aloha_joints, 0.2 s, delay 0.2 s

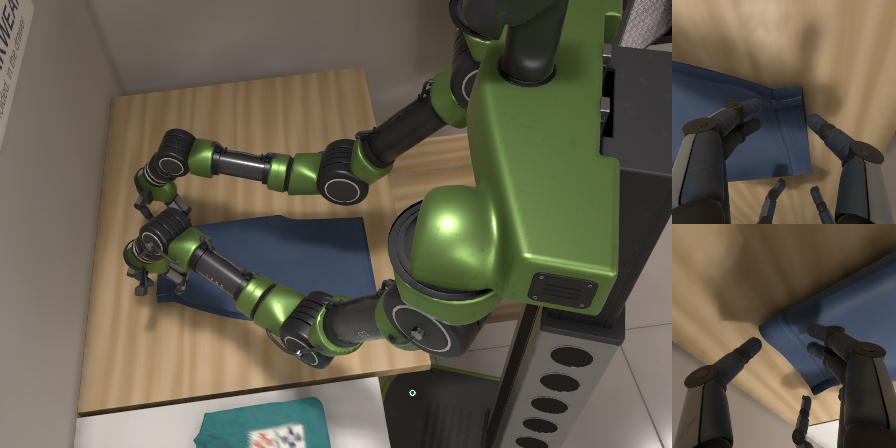R joints -6 35 65 -1 -59 -169, 741 -141 226, 1 12 -99, -100 5 0, 50, tips 0 -34 145, 12 33 147, -12 33 147. L joints -20 30 71 -14 -63 -149, 685 7 218, 1 -12 -99, 99 11 -1, 50, tips 0 34 145, 12 -32 147, -12 -33 147. Torso joints 610. Base. Camera 65 686 1453, 19 -58 -79, -97 -25 -5
[-0.354, 0.526, 1.238, -0.236, -1.098, -2.597, 0.39, 0.000, 0.034, 0.145, 0.012, -0.032, 0.147, -0.012, -0.033, 0.147, -0.099, 0.602, 1.134, -0.010, -1.025, -2.943, 0.39, 0.000, -0.034, 0.145, 0.012, 0.033, 0.147, -0.012, 0.033, 0.147, 0.610, 0.000, 0.000, 0.000]

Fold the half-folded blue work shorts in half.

[-0.362, 0.547, 1.206, -0.244, -1.086, -2.585, 0.40, 0.000, 0.034, 0.146, 0.012, -0.033, 0.147, -0.012, -0.033, 0.147, -0.100, 0.618, 1.099, -0.006, -1.007, -2.948, 0.40, 0.000, -0.034, 0.145, 0.012, 0.033, 0.147, -0.012, 0.033, 0.147, 0.610, 0.000, 0.000, 0.000]
